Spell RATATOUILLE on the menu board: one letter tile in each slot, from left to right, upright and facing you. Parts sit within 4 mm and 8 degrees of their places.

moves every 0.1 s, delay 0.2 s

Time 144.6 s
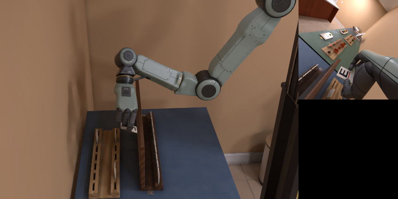C530 R484700538492599492511493401020t521529629i523582631m508553578r486551569e559678580

R513520495504499493500
R504518499502499497500
R500510501
hold
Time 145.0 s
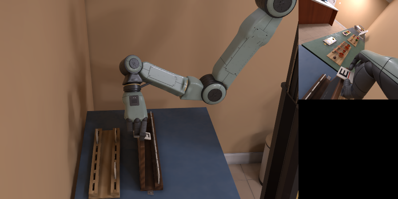C530 R492707535503600498511498401020t521529629i523582631m508553578r486551569e562680578

hold
hold
R500502500
R500504500
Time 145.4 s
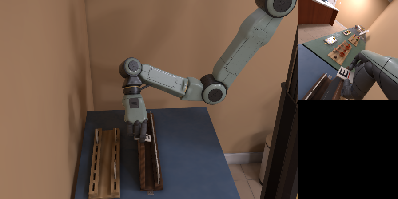C530 R492708536503600498511497401020t521529629i523582631m508553578r486551569e562680578

R500504500
R500503500
R500502500
R500501500
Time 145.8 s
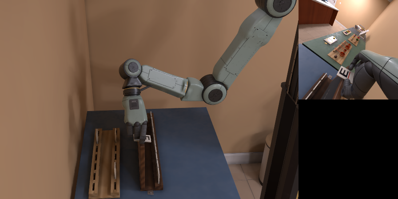C530 R492709535503600498511497401020t521529629i523582631m508553578r486551569e562680578

hold
hold
Rt500501499i500498499
Rt500500499i500499500
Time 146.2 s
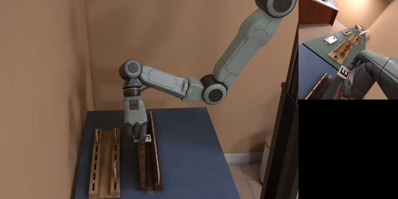C530 R491710535503600498511497401020t521529629i523582631m508553578r486551569e562680578

Rt500499500i500501500
hold
Rt500498500i500502500
Rt500497500i499504500m500499503r500499503
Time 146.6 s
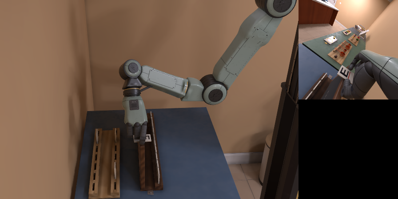C530 R491710535503600498511497401021t521528629i523583631m508553578r486551569e562680578

Rt500494500i499506499m500499507r500499506
Rt500496500m500499508r500498507
Ri500503500m500500507r500499506
Rt501500500m500500505r500499504
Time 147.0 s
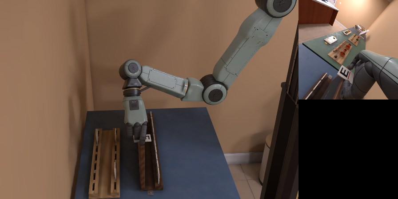C530 R491710535503600498511497401028t521523629i522588630m508552584r486549575e562680578

Rr500500503
Rm500501502
hold
hold
R500497500
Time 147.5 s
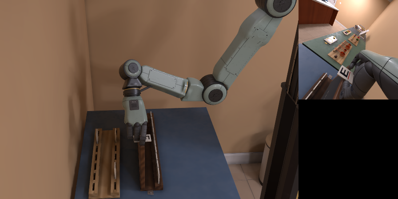C530 R491710535503600498511497401029t522523629i522590631m508553589r486549579e562680578

R500494500
R500490500
R500485500
R500477500
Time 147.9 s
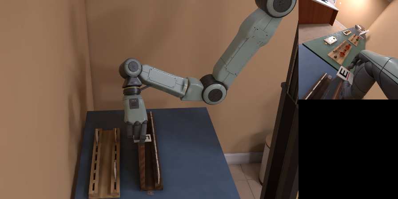C530 R492707536503600498511497401029t522523629i522590631m508553589r486549580e561680578

R501474500
R500483500
R500494500
hold
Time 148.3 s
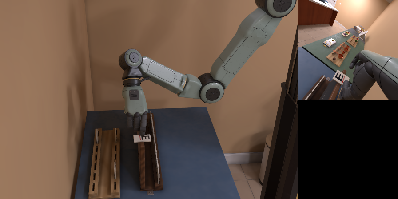C530 R492698536502600498511497401029t522523629i522590631m508553589r486549580e559678578

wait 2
Rt500498504i500504506m499500505
Rt500489514i501515516m498502524
Rt502476519i502528518m498527549
Rt500469514i505529511m500564553
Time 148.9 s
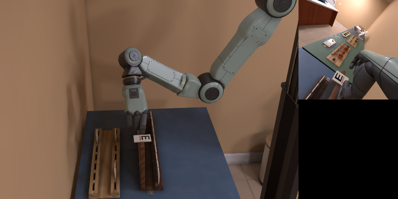C530 R492698536503600498511497401031t522522631i522592634m508553592r486549580e558678578

Rt500476506i506515504m502562535
Rt497488500i507506500m502543511
Rt497495499i504502500m501520501
Rm500510499
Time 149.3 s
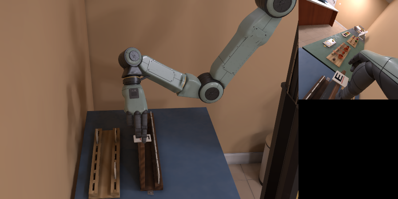C530 R492698535503600498511497401109t522489648i527623650m508612650r486549580e558678578

hold
R500499500500499501500t499503501i500497501m500499500
R502496498501498506500t500507501i500493501m500494500
R504493496503497513500t500510501i500490500m500490500
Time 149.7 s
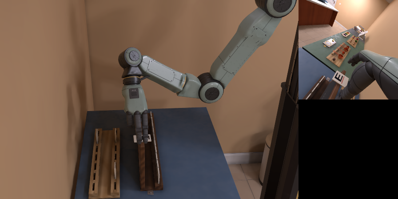C530 R492698536503600498511497401115t520487647i530625649m508625650r486549580e558678578

R507492494506495519500t500511501i500490500m500489500
R511493494509494523500t500510500i500491499m500489500
R514496494512492525500t500511500i500490500m500489500
R516499495514490525500t500510500i500489500m500489500
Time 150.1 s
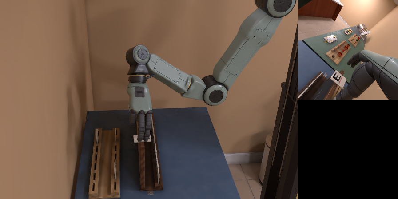C530 R493695534480598504517507402096t520499649i530613650m508614650r486549580e567682575

R517500497516489524500t500510500i501489500m500489500
R519501499517489522500t500510500i501489500m500489500
R521501500519488520500t500509500i500489500m500489500
R521502501520487519500t500509500i500489500m500489500
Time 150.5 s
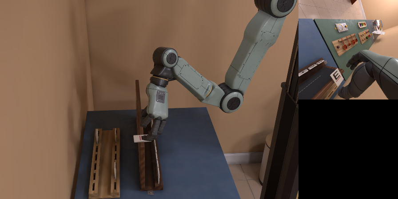C530 R498693533443580518523536410070t520511649i531599650m508600650r486549580e584688573

R520504501520487518500t500509500i500489500m500489500
R519504503521486517500t500509500i500489500m500489500
R516504504522485516500t500510500i500495500m500495500
R514505505522486515500t500510500i500495500m500495500
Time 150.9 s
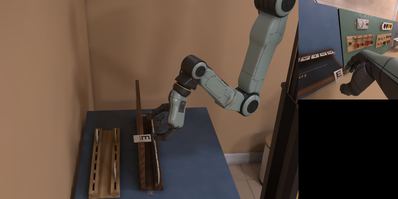C530 R506694534419553524524568431045t520522649i531586650m508586650r486549580e600692577

R510504505522486514500t500502499
R506503505523486513500t500504498i499495499m500495499r500500497
R500503505523488513500t500502500i500499500m500499500r500500501
R495502504522490513500t500503500i500499500r500500501
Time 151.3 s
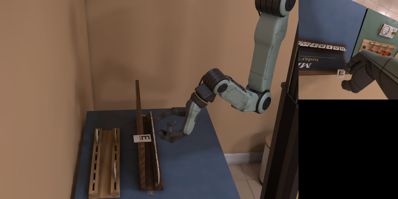C530 R511694536405525518517592464030t520530649i531579650m508580650r486549579e612693585

R493500503518492511500t500505500i500498500m500499500r500500498
R494500502514494508500t499500500i500501500m501500500r500500501
R496500501507497505500t500499500r500500501
Rm500501500r500500502
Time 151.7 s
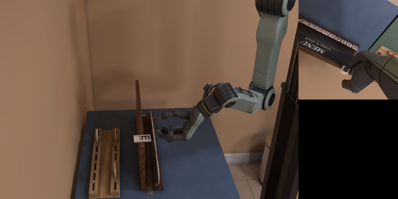C530 R509693537400503508503600496024t520535648i531577650m508579650r486549578e616693590

hold
hold
R500502500
R500508500e499508499
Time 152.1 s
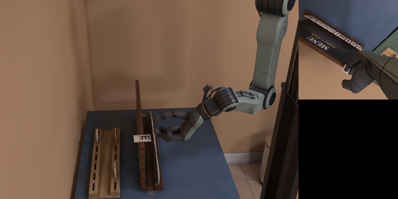C530 R508693537400500506500600500027t520533648i531579650m508579650r486549580e616693590

R500517500e499517499
R500523500e500521500
R500525500e501520501
R500522500e500520500
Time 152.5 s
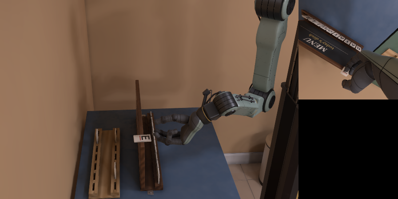C530 R508700537400500506500600499027t520533648i531579650m508579650r486549580e616699590

R500519501e499520499
R500514500e498521498
R500506500
hold
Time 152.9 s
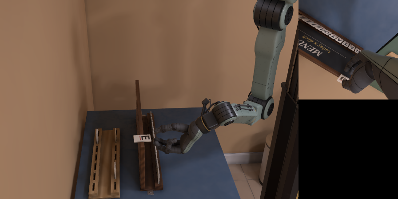C530 R508709537400500506500600499027t520533648i531579650m508579650r486549580e616708590

hold
hold
hold
R492501499t500501500i500499500m500499500
R484501498
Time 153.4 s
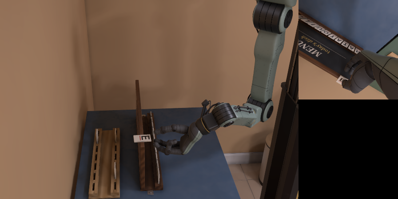C530 R508709537400500506500600499027t520533648i531579650m508579650r486549580e616709590

R481500498t500503500i500498500r500500499
R482500498t500500501i500499500m500499500r501500500
R489500499t500503500i500497500m500497500r500499500
R497500500i500498500m500498500r500500499
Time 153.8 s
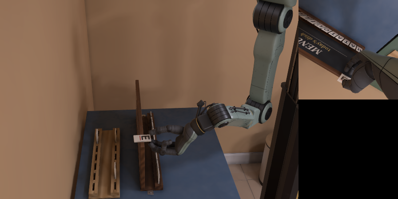C530 R502709536400500506500600499025t520534648i531578650m508578650r486549580e612709586

Rt500501500i500499500r499500500
Rt500501500i500499500
Ri500499500m500499500r500500501
Rt500504500i500495500m500496500
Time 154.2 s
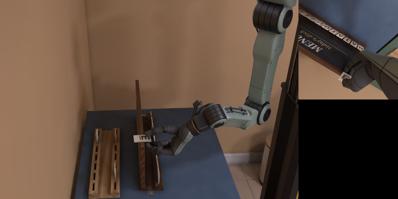C530 R500709536400500506500600499021t520536649i531576650m508576650r486548579e612709585

Rt500505500
Ri500495500m500495500
Rt499504500i500495500m500495500
Rt499504500i500495500m500495500
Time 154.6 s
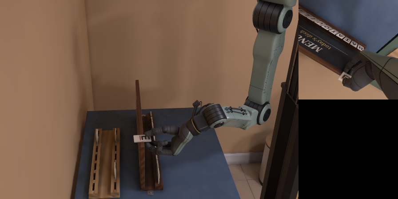C530 R500709536400500506500600499013t520540649i531571650m508573650r486548580e612709585

Rt500504500i500495500m500495500
Rt500504500i500495500m500495500
Rt500505500i500495500m500495500
Rt500501500i500499500m500499500
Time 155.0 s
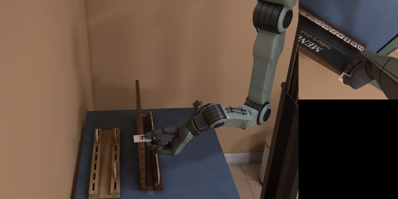C530 R500709536400500506500600499004t519544649i531566650m508567650r486548580e612709585

Rt501506498i499498499m500499499r500500499
Rt501510497i499496498m500497498r500500496
Rt501511496m500496497
Ri499495498r500500496
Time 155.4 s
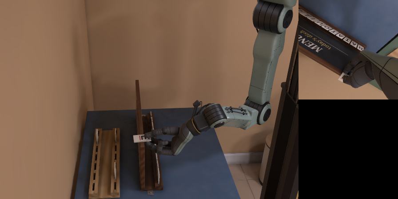C530 R500709536400500506500600499002t519545649i531565651m508566650r486548579e612709585

Rt501511497i498494498m499494498r500500497
Rr500500497
Rr500500497
R501499500r500501497
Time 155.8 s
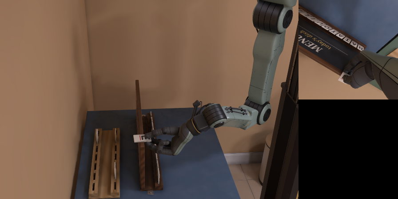C530 R500709536400500506500600499001t519545649i531565650m508566650r486548574e612709585

R506495500
R510489503500501500500r500501497
R512485511496504500500
R512482520491508501500r500501497
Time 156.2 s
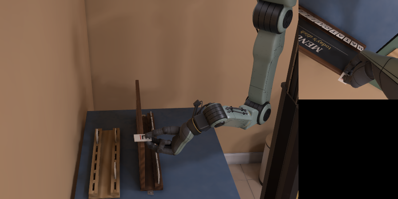C530 R502708536400500506500600499000t519545649i530565650m508565650r486549571e613709586

R509483533485513501500
R506486542480518500500
R504490545478520500500r500502499
R503495545478521500500
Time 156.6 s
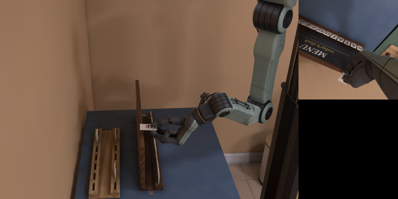C530 R506700548402502521498598482000t519545649i530565650m508565650r486550568e616709589

R502499545479522500500
R501500543480523500500
R501502542480523500500
R500504541479523500500
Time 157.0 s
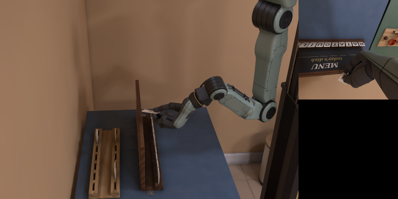C530 R508699570414515549488587452000t519545649i530565650m508565650r486552567e619709590

R500505540480522501500
R500506540480522501500
R500507538479522501500
R499507537479521502500
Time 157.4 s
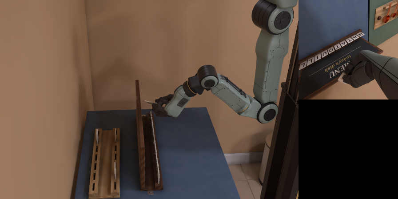C530 R509702589435534568468568435000t519545649i530565650m508565650r486552567e619709587

R500508536479521502500
R500509535478521502500
R499509535478520502500
R499510535478519503500
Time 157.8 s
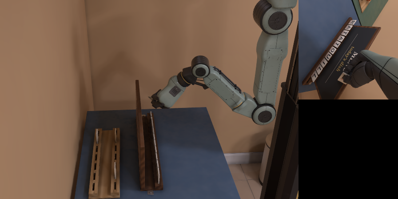C530 R510706606457557570443544430000t519545649i530565650m508565650r486552567e616709585

R500510534478519503500
R500510534478520503500
R499511535477520503500
R499512535477519502500
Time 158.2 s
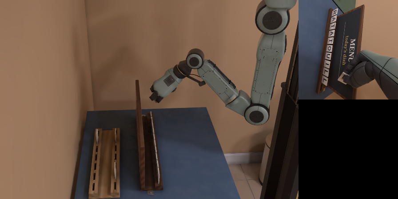C530 R510712621474578556422517440000t519545649i530565650m508565650r486552567e610709586

R498512535477518502500
R497513535477518502500
R497515535476517502500
R495517534475516501500
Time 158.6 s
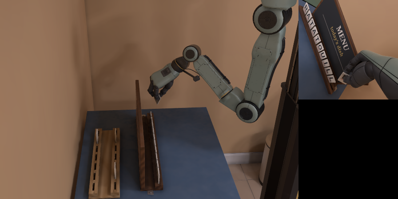C530 R510718635484594530407496463000t519545649i530565650m508565650r486552567e604708592

R489521532475514500500
R484525528476512499500
R485529517483508499500
R489531507491503499500
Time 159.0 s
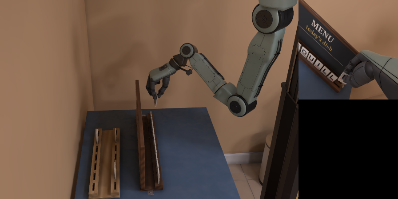C530 R506727648487599494402486489000t519545649i530565650m508565650r486552567e596706603

R495526500497501500500
R499519498
R500510498
R500503499
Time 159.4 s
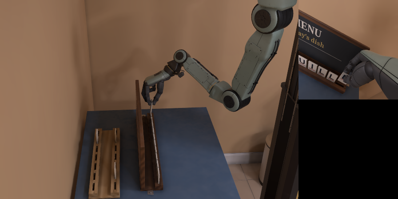C530 R502739651487597481401486496000t519545649i530565650m508565650r486552567e595706605

hold
hold
R501503500
R501506501
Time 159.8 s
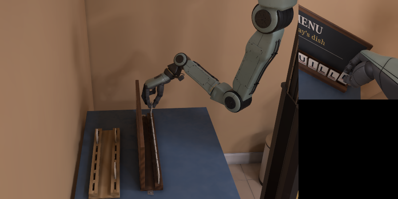C530 R502741651487598482401486496000t519545649i530565650m508565650r486552567e595706604

R500506501
R500504501
R500505500
R500506499
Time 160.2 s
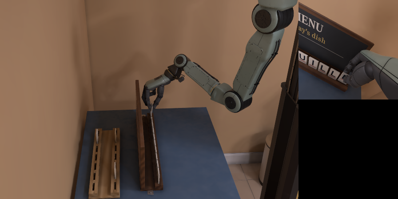C530 R502743651487598482401486496000t519545649i530565650m508565650r486552567e596706604

R499507499
R497508500
R497508500
R498506500
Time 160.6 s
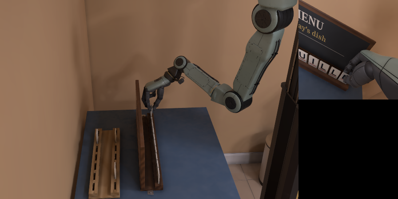C530 R502746651487598482401486496000t519545649i530565650m508565650r486552567e596706604

R499504500
hold
hold
R501500500t500505498i500497499m500497498
